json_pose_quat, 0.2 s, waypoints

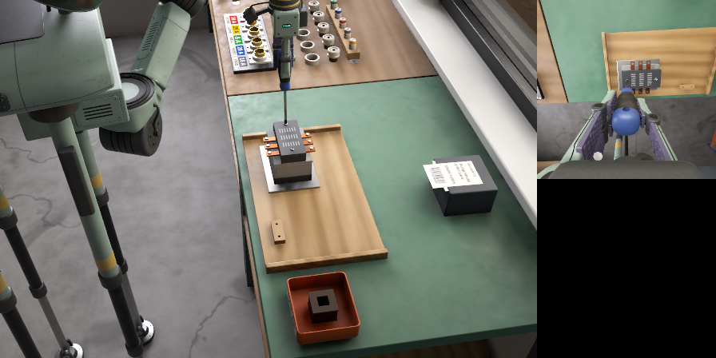R 580 -11 271, 0 0 -100, -20 -98 0, 31. Base. Camera 219 -1094 1012, 20 69 -69, 96 -30 -1
{"arm": {"position": [0.580, -0.011, 0.271], "rotation": [0.001, 0.995, -0.103, 0.001], "gripper": 0.031}, "base": [0.000, 0.000, 0.000]}

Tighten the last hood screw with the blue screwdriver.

{"arm": {"position": [0.580, -0.011, 0.273], "rotation": [0.002, 0.995, -0.102, 0.000], "gripper": 0.022}}
